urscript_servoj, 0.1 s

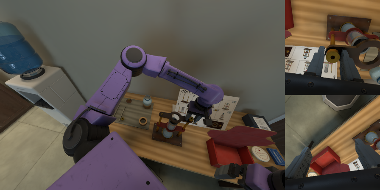R joints 151 57 62 142 -20 -100 105, 281 -159 414, 0 0 -100, 0 100 0, 94. L joints 117 18 62 93 -40 -83 113, 490 30 300, 0 0 -100, -41 91 0, 35. Torso joints 818. Base. Head 43 48. Camera 108 54 793, 49 46 -74, 68 -73 0
servoj([2.6365, 0.9964, 1.0797, 2.4810, -0.3534, -1.7480, 1.8394]) # right
rq_move(0) # right
servoj([2.0335, 0.3062, 1.0741, 1.6289, -0.7043, -1.4570, 1.9774]) # left
rq_move(161) # left
set_torso([0.818])
set_base([0.000, 0.000, 0.0000])
set_head([0.7507, 0.8363])

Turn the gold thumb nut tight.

servoj([2.6362, 0.9970, 1.0795, 2.4817, -0.3544, -1.7475, 1.8393]) # right
servoj([2.1421, 0.2434, 0.9438, 1.6338, -0.6128, -1.3381, 2.5169]) # left
set_base([0.000, 0.000, -0.0001])
